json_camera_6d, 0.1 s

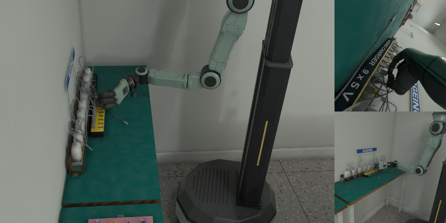R -335 -52 1897, -98 18 -4, 13 57 -81, 0, tips 20 47 130, 28 62 131, 8 54 75, -14 53 67. Base. Camera 1114, 4 -83 -56
{"arm": {"position": [-0.335, -0.052, 1.897], "rotation": [0.123, 0.804, 0.582, 0.134, 0.567, -0.813], "gripper": 0.000, "thumb": [0.020, 0.047, 0.130], "index": [0.028, 0.062, 0.131], "middle": [0.008, 0.054, 0.075], "ring": [-0.014, 0.053, 0.067]}, "base": [0.000, 0.000, 0.000]}

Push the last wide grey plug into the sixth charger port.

{"arm": {"position": [-0.342, -0.050, 1.894], "rotation": [0.123, 0.804, 0.582, 0.134, 0.567, -0.813], "gripper": 0.000, "thumb": [0.023, 0.058, 0.124], "index": [0.027, 0.053, 0.125], "middle": [0.008, 0.054, 0.075], "ring": [-0.014, 0.052, 0.067]}, "base": [0.000, 0.000, 0.000]}
